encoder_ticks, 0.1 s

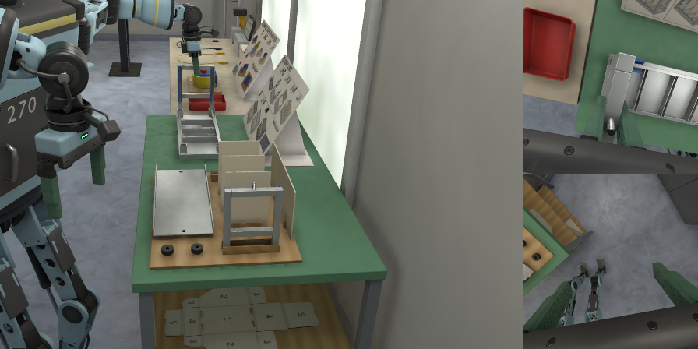R joints -21 135 30 107 124 -71 36, 425 -322 328, 0 0 -100, 0 -100 0, 110. L joints 90 113 -91 69 100 -75 -19, 130 818 196, 10 5 -99, 45 -89 0, 16. Torso joints 504. Base. Camera 930 -980 772, -25 86 -45, 95 31 5
1806,3586,2394,3268,3457,1244,2455,110,3076,3336,1013,2830,3184,1193,1837,16,504,0,0,2048

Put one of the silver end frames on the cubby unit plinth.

1806,3586,2394,3268,3457,1244,2455,110,3079,3332,992,2826,3192,1209,1832,8,504,0,0,2048
